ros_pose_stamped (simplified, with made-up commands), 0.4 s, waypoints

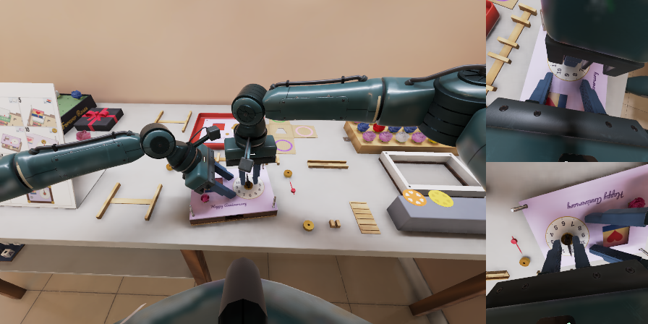R 463 -15 58, 0 0 -100, -11 99 0, 21. L 456 35 44, 8 -65 -76, -99 -12 0, 50. Base. Head 0 44. Camera 110 0 458, 72 0 -69, 0 -100 0
right_pose: {position: {x: 0.4635, y: -0.0154, z: 0.0579}, orientation: {x: -0.057, y: 0.998, z: 0.000, w: 0.001}}
right_gripper: {position: 0.0210}
left_pose: {position: {x: 0.4561, y: 0.0355, z: 0.0442}, orientation: {x: 0.702, y: -0.621, z: 0.263, w: 0.230}}
left_gripper: {position: 0.0501}
base: {forward: 0.0000, left: 0.0000, turn_left: 0.000}
head: {pan: 0.000, tilt: 0.768}

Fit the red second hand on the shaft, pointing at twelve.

right_pose: {position: {x: 0.4663, y: -0.0497, z: 0.0957}, orientation: {x: -0.057, y: 0.998, z: -0.001, w: 0.002}}
right_gripper: {position: 0.0240}
left_pose: {position: {x: 0.4554, y: 0.0363, z: 0.0304}, orientation: {x: 0.704, y: -0.624, z: 0.254, w: 0.223}}
left_gripper: {position: 0.0499}
